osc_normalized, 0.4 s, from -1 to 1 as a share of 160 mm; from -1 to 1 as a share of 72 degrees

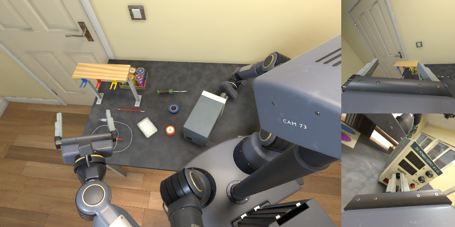R 404 -218 67, -46 88 -12, 57 39 72, 11. L 317 352 585, 99 -13 -7, -15 -90 -41, 110. Base. Camera -20 217 1036, 45 -15 -88, -44 -89 -8

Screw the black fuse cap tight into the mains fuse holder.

[-0.002, -0.001, -0.002, -0.302, 0.591, -0.081, 0.88, 0.000, 0.000, 0.000, 0.000, 0.000, 0.000, -1.00, 0.000, 0.000, 0.000]
